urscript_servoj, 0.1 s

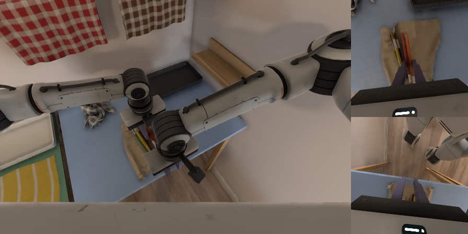R joints 86 8 -111 114 77 -73 79, 286 8 58, 0 0 -100, -50 87 0, 29. L joints 68 29 -88 100 70 -84 -76, 422 97 44, 0 0 -100, 54 -84 0, 23. Torso joints 376. Base. Head 0 56. Camera 141 0 573, 56 0 -83, 0 -100 0
servoj([1.4963, 0.1427, -1.9324, 1.9924, 1.3412, -1.2697, 1.3788]) # right
rq_move(197) # right
servoj([1.1911, 0.5095, -1.5413, 1.7478, 1.2193, -1.4745, -1.3197]) # left
rq_move(210) # left
set_torso([0.376])
set_base([0.000, 0.000, 0.0000])
set_head([0.0004, 0.9758])

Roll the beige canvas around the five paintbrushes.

servoj([1.1942, 0.4606, -1.5445, 1.6923, 1.2205, -1.4715, -1.3602]) # left
rq_move(216) # left
set_base([0.000, 0.000, -0.0002])
